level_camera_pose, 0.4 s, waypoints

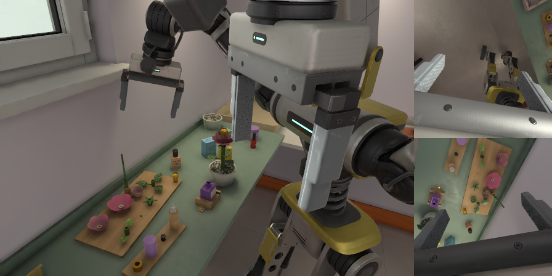R -139 255 638, -24 97 4, -96 -23 -17, 110. L 61 137 227, 0 100 0, -36 0 93, 110. Base. Camera 655, 0 46 89, 100 -1 0
R465564409476597504404477483110 L515534307500600500464500593110 B500500500

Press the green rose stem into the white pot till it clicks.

R460575417469595505410469532110
